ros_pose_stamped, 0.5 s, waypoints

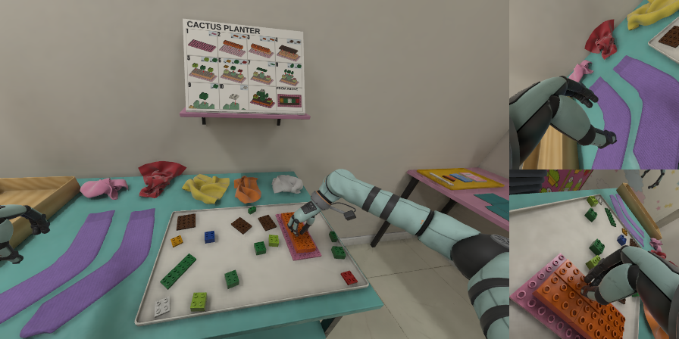R 529 -284 53, 0 0 -100, 4 100 0, 5, tips 13 30 104, 18 47 105, 3 48 105. L 522 336 186, 0 0 -100, -100 -8 0, 53, tips 13 -6 104, 18 -72 106, 3 -72 105. Base. Head -15 18. Camera 208 -24 505, 83 -24 -51, -25 -97 6
right_pose: {position: {x: 0.5291, y: -0.2838, z: 0.0535}, orientation: {x: -0.021, y: -1.000, z: 0.001, w: 0.002}}
right_gripper: {position: 0.0048}
right_thumb: {thumb_x: 0.0131, thumb_y: 0.0300, thumb_z: 0.1040}
right_index: {index_x: 0.0176, index_y: 0.0470, index_z: 0.1051}
right_middle: {middle_x: 0.0032, middle_y: 0.0478, middle_z: 0.1053}
left_pose: {position: {x: 0.5221, y: 0.3358, z: 0.1856}, orientation: {x: -0.735, y: 0.678, z: 0.000, w: 0.000}}
left_gripper: {position: 0.0529}
left_thumb: {thumb_x: 0.0126, thumb_y: -0.0063, thumb_z: 0.1044}
left_index: {index_x: 0.0178, index_y: -0.0717, index_z: 0.1056}
left_middle: {middle_x: 0.0034, middle_y: -0.0719, middle_z: 0.1053}
base: {forward: 0.0000, left: 0.0000, turn_left: 0.000}
head: {pan: -0.257, tilt: 0.310}

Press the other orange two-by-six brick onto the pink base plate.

right_pose: {position: {x: 0.5289, y: -0.2786, z: 0.0521}, orientation: {x: -0.026, y: -1.000, z: 0.001, w: 0.001}}
right_thumb: {thumb_x: 0.0121, thumb_y: 0.0300, thumb_z: 0.1040}
right_index: {index_x: 0.0176, index_y: 0.0480, index_z: 0.1050}
right_middle: {middle_x: 0.0042, middle_y: 0.0478, middle_z: 0.1053}
left_pose: {position: {x: 0.5223, y: 0.3357, z: 0.1855}, orientation: {x: -0.734, y: 0.680, z: 0.000, w: 0.001}}
left_gripper: {position: 0.0522}
left_thumb: {thumb_x: 0.0128, thumb_y: -0.0070, thumb_z: 0.1048}
left_index: {index_x: 0.0177, index_y: -0.0722, index_z: 0.1056}
left_middle: {middle_x: 0.0035, middle_y: -0.0721, middle_z: 0.1053}
base: {forward: 0.0002, left: 0.0000, turn_left: 0.000}
head: {pan: -0.257, tilt: 0.311}
